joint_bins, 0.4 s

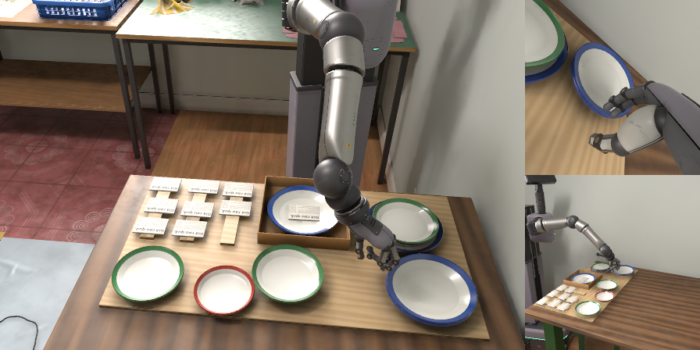R joints 105 -5 -21 58 -103 50 75, 629 -128 76, 0 0 -100, 60 80 0, 34, tips 13 16 105, 20 62 106, 5 63 105, -8 34 55. Torso joints 742. Base. Camera 1228 -450 796, -77 13 -62, 16 99 1

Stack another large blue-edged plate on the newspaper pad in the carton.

102 121 109 75 105 144 166 107 128 128 128 128 128 128 128 128 128 128 128 128 128 128 128 128
